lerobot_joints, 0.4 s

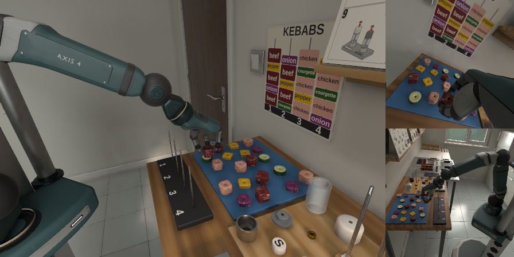R joints -41 8 112 21 19, 447 372 102, -9 19 -98, 90 44 0, 14, tips 15 27 124, 16 68 125, 6 43 68. Torso joints 584. Base. Camera 654 -104 406, -42 81 -41, 90 43 -9
{"j1.pos": -41.1, "j2.pos": 8.2, "j3.pos": 111.9, "j4.pos": 21.0, "j5.pos": 19.2, "grip.pos": 15, "thumb_x.pos": 15.1, "thumb_y.pos": 26.7, "thumb_z.pos": 124.0, "index_x.pos": 15.5, "index_y.pos": 67.9, "index_z.pos": 125.1, "middle_x.pos": 6.3, "middle_y.pos": 43.5, "middle_z.pos": 68.3, "t1.pos": 584.2, "forward.pos": 0.0, "left.pos": 0.0, "turn_left.pos": 0.0}

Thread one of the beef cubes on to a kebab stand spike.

{"j1.pos": -47.9, "j2.pos": -2.8, "j3.pos": 114.3, "j4.pos": 30.1, "j5.pos": 19.3, "grip.pos": 0, "thumb_x.pos": 15.4, "thumb_y.pos": 32.8, "thumb_z.pos": 123.1, "index_x.pos": 15.4, "index_y.pos": 62.0, "index_z.pos": 123.9, "middle_x.pos": 6.3, "middle_y.pos": 43.5, "middle_z.pos": 65.4, "t1.pos": 584.2, "forward.pos": 0.0, "left.pos": 0.0, "turn_left.pos": 0.0}
